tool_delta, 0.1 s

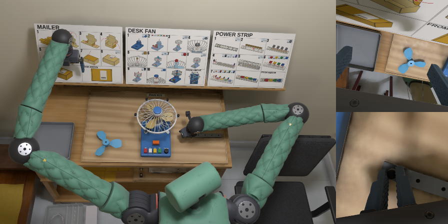R 225 1722 938, -16 95 27, 86 0 52, 12. L -384 1333 1061, 0 100 0, 100 0 2, 110. Camera 1762, 6 85 53, 100 -7 0

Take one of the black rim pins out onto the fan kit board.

R498500504500500500488 L500500500500500500500
